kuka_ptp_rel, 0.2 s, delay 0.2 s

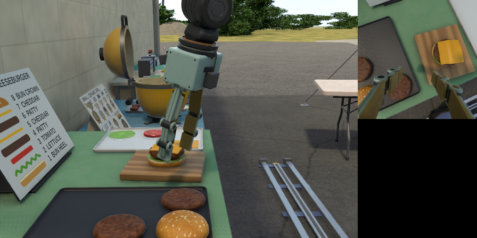R joints -11 37 110 -23 23 62, 813 101 114, 22 -11 -97, -50 -86 -1, 87. Torso joints 145. Camera 777 962 397, 3 -97 -24, -100 -3 -2

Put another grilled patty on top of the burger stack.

PTP_REL {A1 -1.84, A2 1.35, A3 -1.25, A4 0.73, A5 1.70, A6 3.23}
GRIP(87.1)
